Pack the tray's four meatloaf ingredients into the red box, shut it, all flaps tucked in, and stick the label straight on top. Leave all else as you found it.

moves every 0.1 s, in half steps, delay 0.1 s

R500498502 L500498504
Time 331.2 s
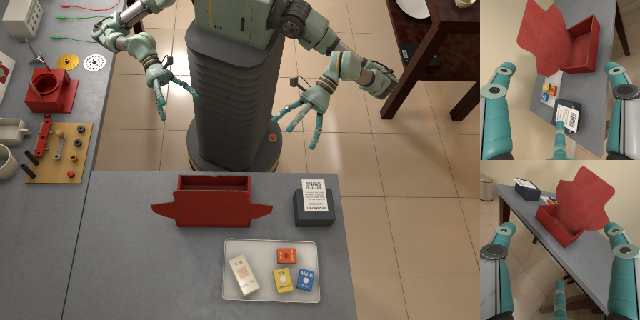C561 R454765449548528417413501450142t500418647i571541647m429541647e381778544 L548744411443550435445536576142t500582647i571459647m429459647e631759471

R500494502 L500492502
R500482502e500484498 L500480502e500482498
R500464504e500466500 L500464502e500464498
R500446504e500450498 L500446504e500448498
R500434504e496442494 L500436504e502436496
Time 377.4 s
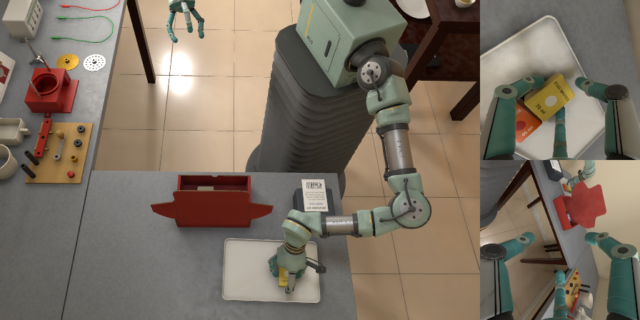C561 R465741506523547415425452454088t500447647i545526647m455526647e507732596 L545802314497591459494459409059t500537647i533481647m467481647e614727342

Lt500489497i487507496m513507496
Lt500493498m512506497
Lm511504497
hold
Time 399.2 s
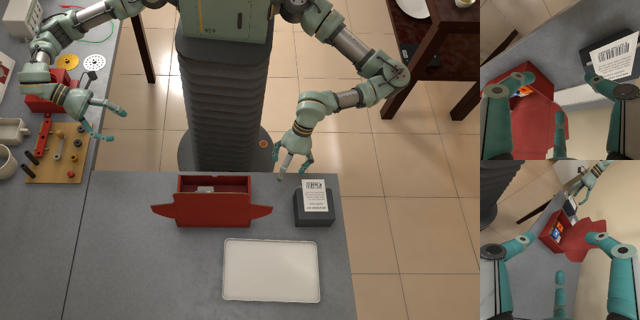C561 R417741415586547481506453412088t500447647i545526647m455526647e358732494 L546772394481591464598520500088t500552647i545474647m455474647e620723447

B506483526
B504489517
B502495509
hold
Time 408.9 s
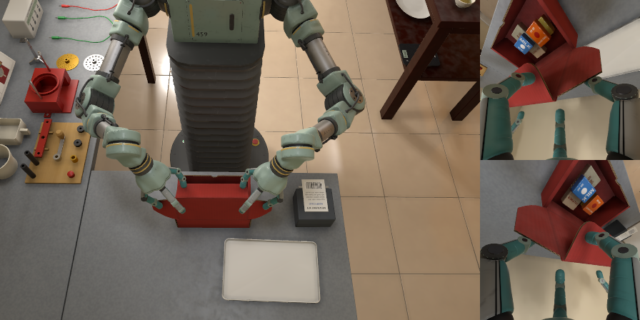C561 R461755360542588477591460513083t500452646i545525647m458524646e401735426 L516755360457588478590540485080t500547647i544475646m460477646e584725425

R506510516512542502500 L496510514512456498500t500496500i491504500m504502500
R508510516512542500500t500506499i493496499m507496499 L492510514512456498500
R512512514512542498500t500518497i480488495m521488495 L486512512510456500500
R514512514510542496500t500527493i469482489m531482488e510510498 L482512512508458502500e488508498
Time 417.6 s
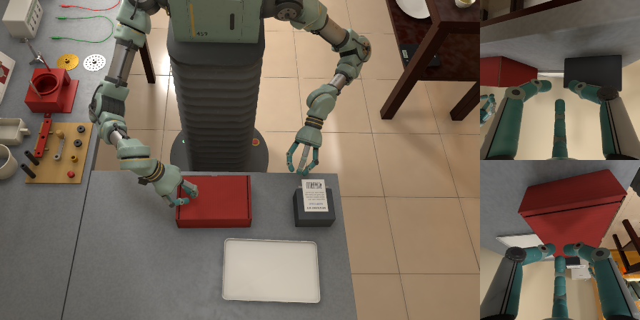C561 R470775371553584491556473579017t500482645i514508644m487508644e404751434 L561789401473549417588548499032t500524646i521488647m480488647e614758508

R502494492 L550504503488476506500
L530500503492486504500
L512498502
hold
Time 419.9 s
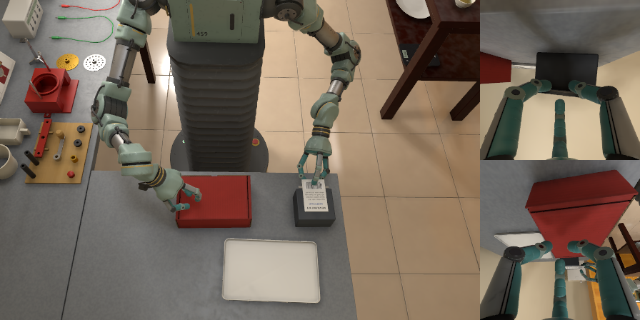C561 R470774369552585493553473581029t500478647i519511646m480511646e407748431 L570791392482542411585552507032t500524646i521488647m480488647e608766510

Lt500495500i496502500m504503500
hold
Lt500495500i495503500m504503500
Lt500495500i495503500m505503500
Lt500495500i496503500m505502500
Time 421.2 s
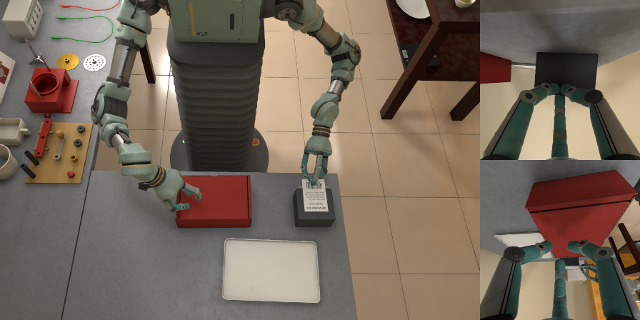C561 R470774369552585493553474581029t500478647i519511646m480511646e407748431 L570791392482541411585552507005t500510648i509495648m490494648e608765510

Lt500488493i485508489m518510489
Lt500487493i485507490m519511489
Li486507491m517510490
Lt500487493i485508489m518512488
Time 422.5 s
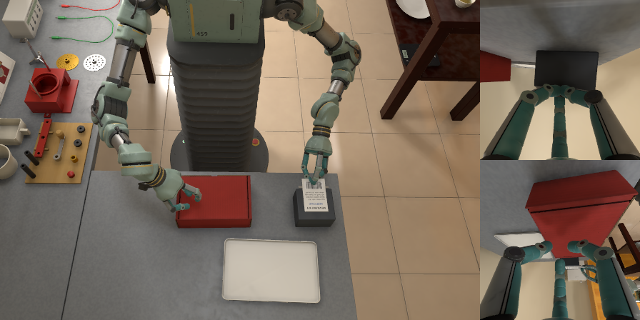C561 R470775368552585493553473581029t500478647i519511646m480511646e407748431 L570790392482541411585552507000t500507646i505498645m493495646e608765510

L490442506e510490484
L482426506e516484474
L470422501t500491495i488507492m514509491e509492464
L454426497e495508454
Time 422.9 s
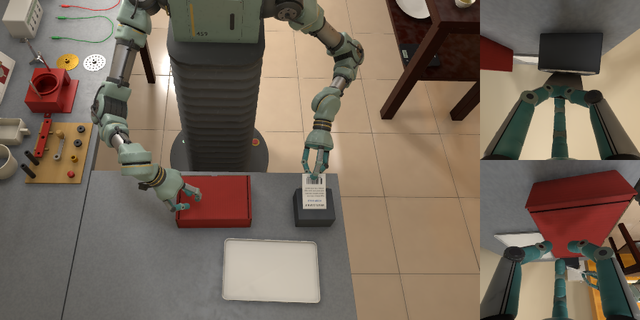C561 R470774369552585493553474581029t500478647i519511646m480511646e407748431 L568779392482542411585552508000t500507645i505498645m493496646e609764508

R498498502 L432442497e471530445
L408462494e441554437
L388480494e413570432
L376490494e391576432
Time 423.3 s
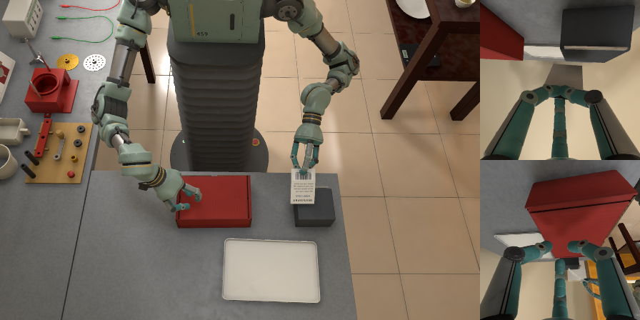C561 R470775369552585494553473580029t500478647i519511646m480511646e407748431 L556770391482542411585552508000t500507646i505498645m493496647e605768500

L372494494e377572436
L372494494500498500500e369564440
L372494494
L372496494
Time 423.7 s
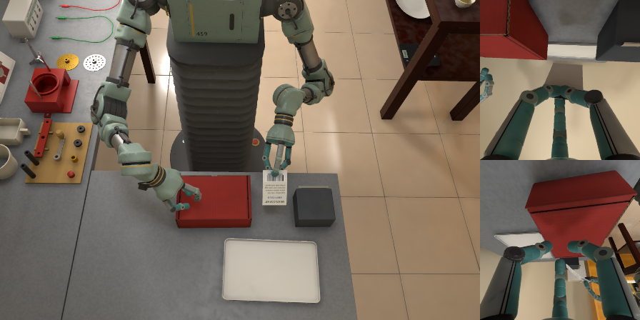C561 R470774369552585493553473581029t500478647i519511646m480511646e407748431 L533770389483542411585552508000t500507646i505498645m493496647e584781488

L374496494
L374496494
L382498494
L390500494
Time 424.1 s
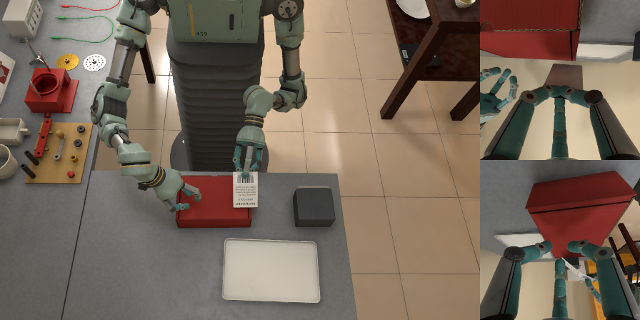C561 R470775369552585493553473581029t500478647i519511646m480511646e407748431 L510769387483542411585552509000t500507646i505498645m493496647e560788481

L406502496
L420504497
L438504499
L456504499
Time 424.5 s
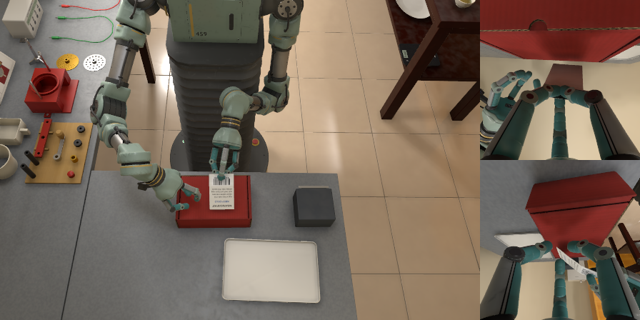C561 R470775369553585493553473581029t500478647i519511646m480511646e407748431 L492770386484542411585552509000t500507645i505498645m493496647e542789478

L476502502
L490500502
hold
hold
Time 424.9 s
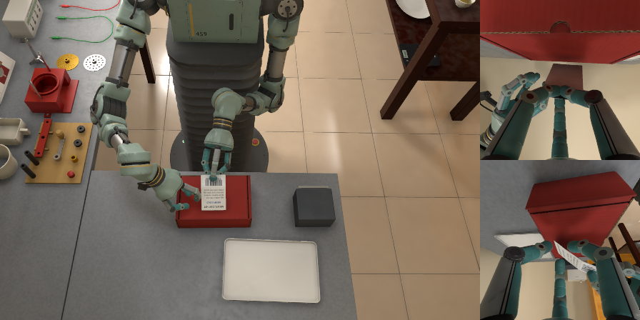C561 R470775369553585493553473581029t500478647i519511646m480511646e407748431 L488771386483542411585552508000t500507646i505498645m493496647e538789477

hold
hold
hold
L506498502
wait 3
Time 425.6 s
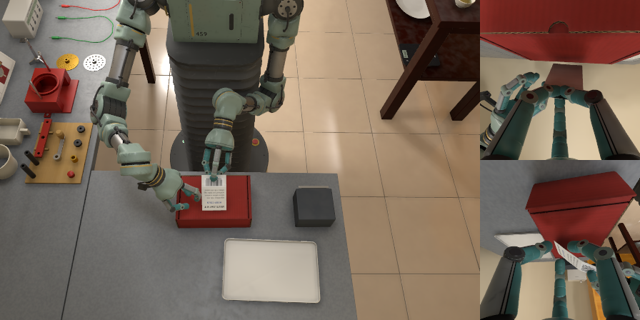C561 R470775369553585493553473581029t500478647i519511646m480511646e407748431 L488771385483542411585552508000t500507646i505498645m493496647e538789477

L502504502502500502500
R504498502 L502510502504498504500t500493496i490505494m512507493
R514498502 L502520502510498504500t500494497i492504495m510506494
R528500502 L500524504514498504500t500495498i493503496m508506495
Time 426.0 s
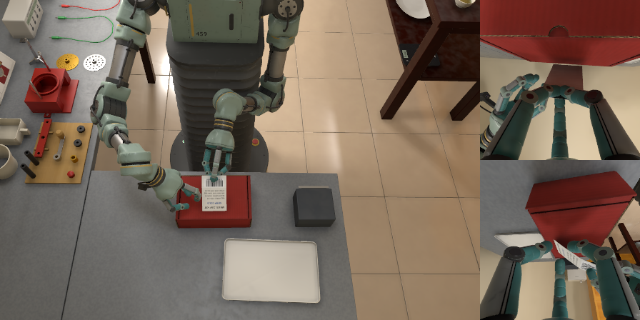C561 R470775369553585493553473581029t500478647i519511646m480511646e407748431 L488773386483544412584553510000t500507646i506498645m493496647e538789478

R542502503 L500530508518500502500t500496498i494503497m507505496
R552506505 L502530510520500502500i495502497
R560514505 L502530508522500500500t500497498m506504496e486498494
R562520507 L502528506522500500500e490494484
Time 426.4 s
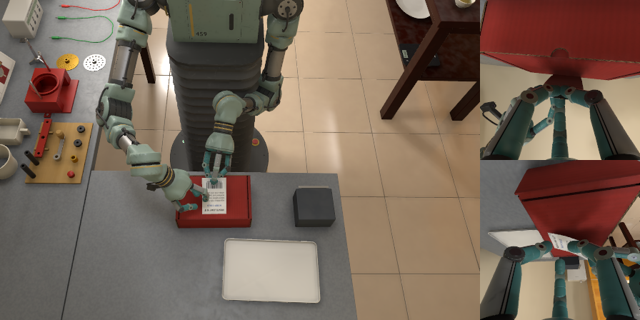C561 R478776369553585494553473581029t500478647i519511646m480511646e411749430 L488779387483553417583553516000t500508646i506497646m493496647e535789479

R558526507 L502524504520500500500i496502498e492494482
R548526507 L502520504516500500500t500497499m506504497e490496486
R534528507 L500510504510500500500i496501498e490498492
R518528506 L500504504
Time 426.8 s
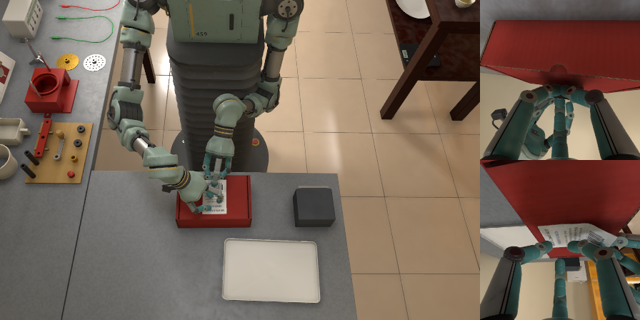C561 R488782370552585494553473581029t500478647i519511646m480511646e420752430 L488784387483562424583551523000t500508646i506497646m492495647e533789477

R508524504 L500498502502500500500
R502518502
R502514502
R502516504500500500500t500497501
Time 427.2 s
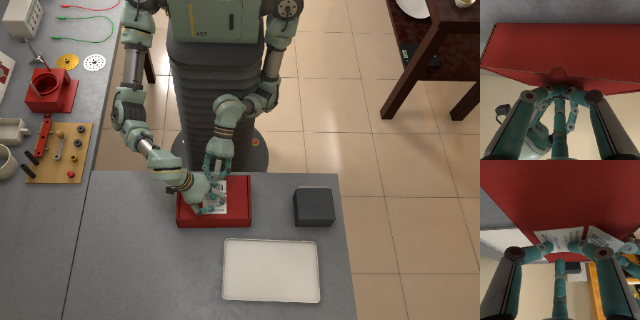C561 R489784370553585493553474581027t500480645i519512646m480511646e421754430 L488784387483563424583550523000t500508646i506497646m492495647e533788477

Rt500496502
Rt500495502i502499501 Lt500496498i495502497m507504496
Rt500494502 Lt500495498i494503497m508505496
Rt500493503i503498502
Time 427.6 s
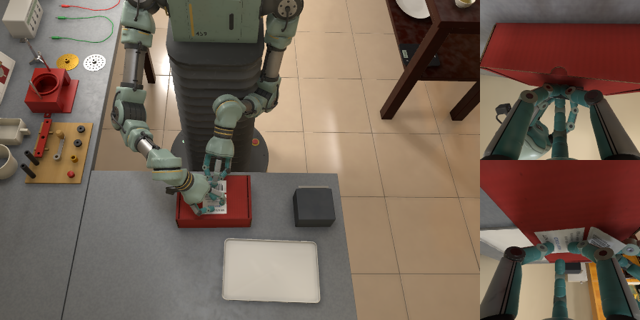C561 R489785369553585492553474581026t500481645i518512646m480511646e421754431 L488784387483563424583550523000t500508646i506497646m492496647e533788477

hold
Rt500492504i504498502 Lm508504495
Rt500492504 Lt500495497
Rt500491504 L502498502
Ri505499501
Rt500490504
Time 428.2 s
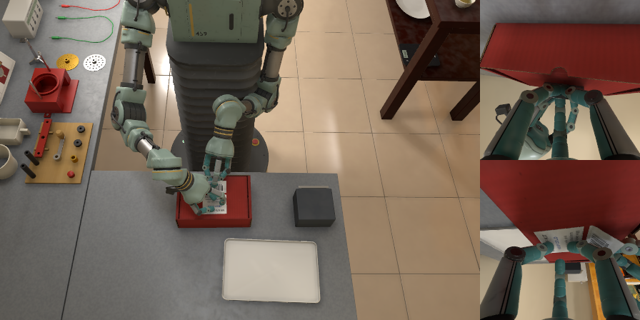C561 R489785369553585492553474581027t500480646i518511647m480511646e421754431 L488784387483563425583550523000t500508646i506498646m492496647e533788477

Rt500489504
Ri505499501 L502498500
Rt500488504
Ri505500501
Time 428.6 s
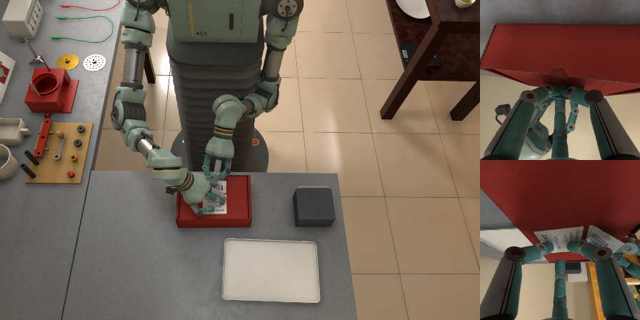C561 R489784370553585492553474581027t500480646i519511647m480511646e421754431 L488784387483563424583550523000t500508646i506498646m492496647e533788477

Rt500488504i506500501
Rt500487504
Lt500497498i496501497m507504496
Lt500503499i501498499m501500498
Rt500486504i505501501 Lt500509500i508494500m494496499
Lt500511501i510492502m492495500
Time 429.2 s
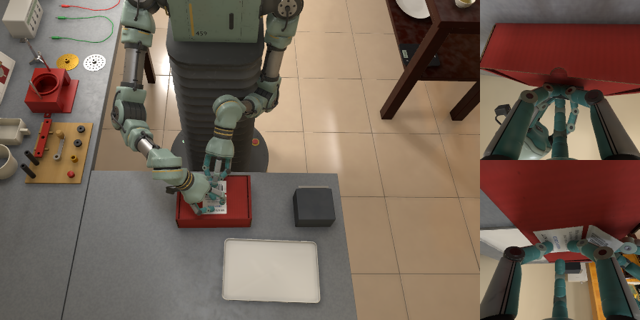C561 R489784370553584492553474581028t500479646i520511646m480511646e421754431 L488785387483563425583550523001t500509645i507498645m492496647e533788477

Lt500511502i510492502m491495500
Rt500485505 Lt500511503i511490504m495497501
Ri505501502 Lt500511504i511489504m498499500
Rt500484505 Lt500511504i512488504
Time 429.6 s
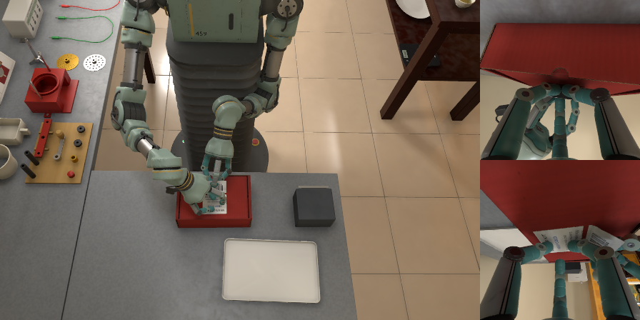C561 R489784370553584492553474581028t500479646i520511646m480511646e421754431 L488785387482563425583551523011t500512644i510498643m484491646e533788477

L504496504t500512504i512487505
Ri504502502 L506496504t500511503i505495502
L506496502t500509503i498502500
Rt500485504 L506496502t500504501i497504498m501501499e506498492
